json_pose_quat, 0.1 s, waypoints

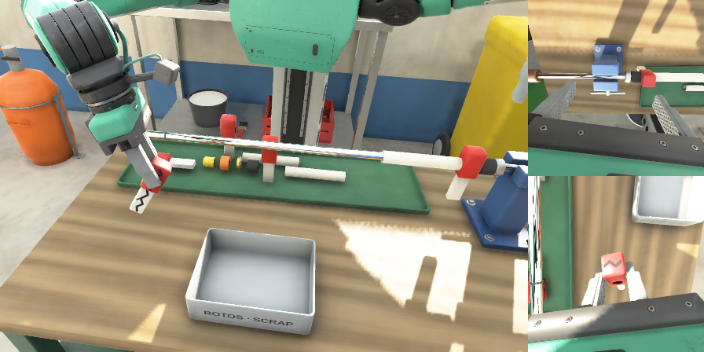R 677 -83 122, -3 30 -95, 91 39 10, 27. L 507 474 263, 0 0 -100, 0 -100 0, 110. Camera 1035 194 454, -76 -21 -62, -29 96 3
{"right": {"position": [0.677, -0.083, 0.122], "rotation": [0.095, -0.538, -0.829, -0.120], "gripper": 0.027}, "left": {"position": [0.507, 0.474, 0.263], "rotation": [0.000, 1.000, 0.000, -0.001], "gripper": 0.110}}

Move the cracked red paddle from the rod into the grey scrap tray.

{"right": {"position": [0.686, -0.039, 0.120], "rotation": [0.031, -0.518, -0.851, -0.079], "gripper": 0.000}, "left": {"position": [0.506, 0.473, 0.264]}}
